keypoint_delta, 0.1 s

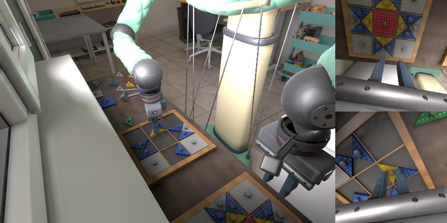R -75 461 521, 0 100 0, -20 0 98, 19. L 197 371 227, 0 100 0, -43 0 91, 28. Base. Camera 502, -4 60 80, 100 7 0

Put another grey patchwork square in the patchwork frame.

R490483509491500498489500498 L500500500 B500500500
